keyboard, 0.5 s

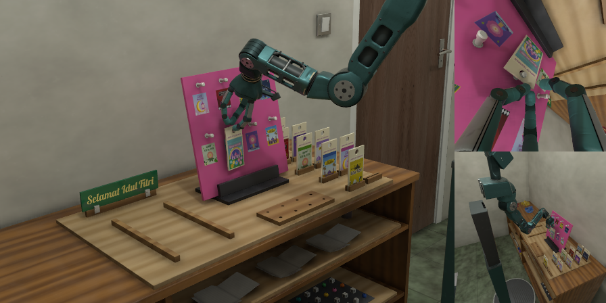R -5 430 1637, -42 89 16, -42 -4 -91, 13, tips 0 -9 153, 24 14 152, -8 4 153. Base. Camera 676, -1 30 95, 100 4 0

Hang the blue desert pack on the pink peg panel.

> d16 f46 w8 k1 l1 x1
